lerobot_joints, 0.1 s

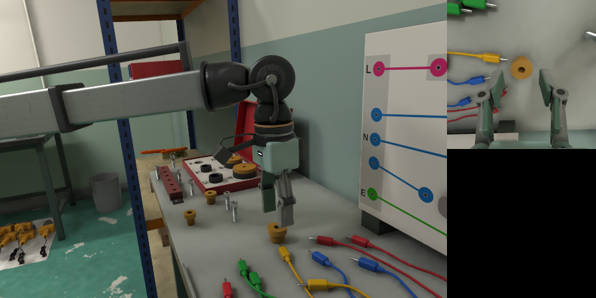R joints 29 94 222 224 0 -94 -28, 842 -436 57, 0 0 -100, 1 100 0, 49. Torso joints 524. Camera 611 -871 310, 30 92 -26, 94 -33 -8
{"j1.pos": 28.9, "j2.pos": 94.0, "j3.pos": 222.5, "j4.pos": 224.2, "j5.pos": 0.2, "j6.pos": -94.0, "j7.pos": -28.1, "grip.pos": 51, "t1.pos": 524.4}

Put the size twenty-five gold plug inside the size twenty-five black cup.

{"j1.pos": 28.8, "j2.pos": 93.6, "j3.pos": 222.3, "j4.pos": 224.0, "j5.pos": 0.2, "j6.pos": -93.6, "j7.pos": -28.1, "grip.pos": 51, "t1.pos": 524.3}
